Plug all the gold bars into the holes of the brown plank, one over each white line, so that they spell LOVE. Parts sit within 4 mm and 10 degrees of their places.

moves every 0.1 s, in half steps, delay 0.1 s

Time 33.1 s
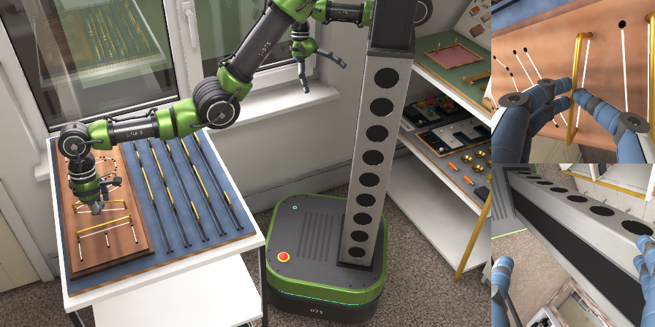C541 R554709592556571457579438500126t500425646i512574647m488574647e620652595 L387724472496592540505540408001t500509645i512491647m488491647e471660489

hold
hold
hold
Lt500495498i500505498m500505498
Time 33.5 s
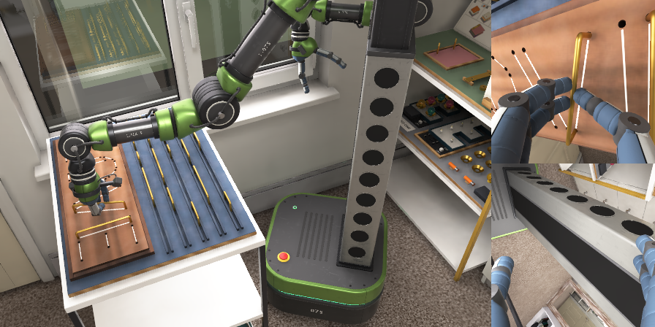C541 R554709592556571457579438500126t500425646i512574647m488574647e620652595 L387725472497592540505540408001t500509645i512491647m488491647e471660489

L502496501t500499500i500501500m500501500
L502490497t500502500i500498500m500498500
L501482494t500503500i500497500m500497500
Lt500504500i500496500m500496500
L502488497t500503500
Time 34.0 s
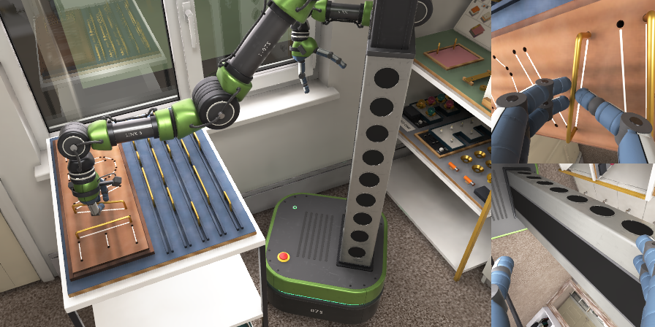C541 R554709592556571457579438500126t500425646i512574647m488574647e620652595 L387723471497592540505540408006t500512645i512489647m488489647e471660489

hold
Lt500501500
Lt500501500
hold
L502496504488500500500t500495500i500506499m500506499
L504496509467500496500t500495500
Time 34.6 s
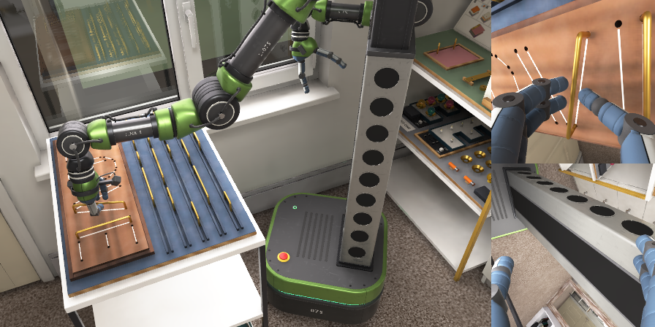C541 R554709592556571457579438500126t500425646i512574647m488574647e620652595 L387722471496592540505540408011t500515645i512486647m488486647e471659489

L502494513458500495500t500495500i500506500m500506500
L501496510467502496500t500495500i500505500m500505500
L501500506t500495500i500505500m500505500
L502508501t500494497i500505498m500505498
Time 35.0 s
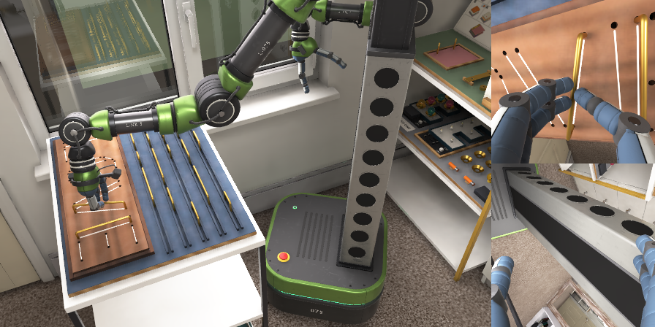C541 R554709592556571457579438500126t500425646i512574647m488574647e620652595 L387722472498597525505525403001t500510645i512492647m488492647e471661493

L503516499t500485492i500512494m500512494
L504524500t500487493i500510495m500510495
L504526500
Lt500494498i500506498m500506498
